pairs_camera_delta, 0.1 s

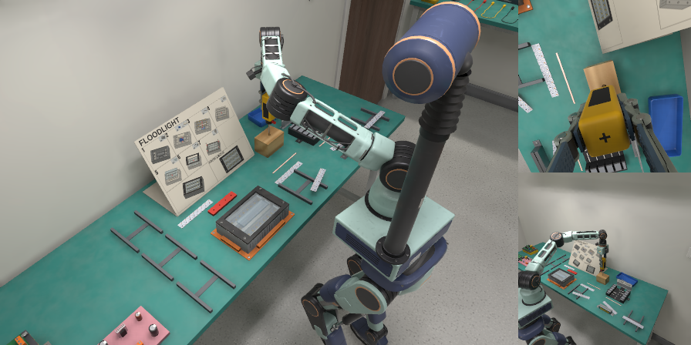R 39 -250 1575, 1 72 69, -77 -44 47, 41. Base. Camera 1112, -1 -72 -69

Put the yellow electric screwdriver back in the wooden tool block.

position x=+0 y=+17 z=+16 rotation rx=+0.1 ry=+0.0 rz=+0.0 grip=-10 | base forward=+0 left=+0 turn_left=+0.0
